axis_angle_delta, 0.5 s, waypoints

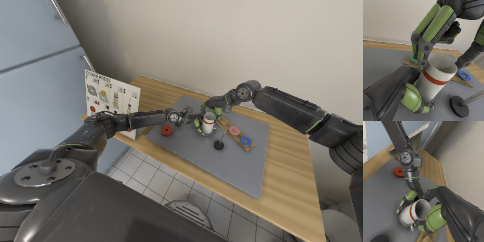R 528 60 139, -1 0 -100, 32 95 0, 52, tips 16 14 124, 24 81 125, 6 82 125, -10 40 63, -21 39 56. L 528 63 38, -13 -77 -62, -99 11 6, 67, tips 16 -5 125, 23 -84 125, 6 -90 125, -10 -42 56, -22 -42 51. Base. Camera 95 31 586, 60 25 -76, 39 -92 0

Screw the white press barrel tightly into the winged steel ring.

right position: 0.1 0.0 -0.1; rotation: 0.00 -0.01 -1.00 45.4; gripper: 3.7; thumb: 0.0 1.7 -0.2; index: -0.1 -1.0 -0.1; middle: 0.0 -1.1 -0.2; ring: 0.0 0.0 -0.4; little: 0.0 0.0 -0.3
left position: 0.0 0.0 -0.1; rotation: 0.37 0.92 0.07 0.3; gripper: 5.2; thumb: 0.2 -3.6 -0.5; index: -0.1 1.8 -0.2; middle: -0.1 1.8 -0.3; ring: 0.0 0.0 0.0; little: 0.0 0.0 0.0
base: 0.0 0.0 0.0
